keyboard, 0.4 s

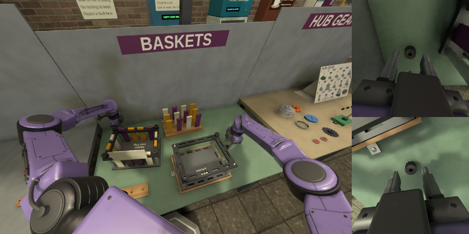R 341 655 409, 0 100 0, -11 0 99, 46. L -396 655 535, 0 100 0, 6 0 -100, 46. Base. Camera 1510, 0 71 71, 100 0 0

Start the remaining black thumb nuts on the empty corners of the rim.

R> f25 L> a2 f26 s1
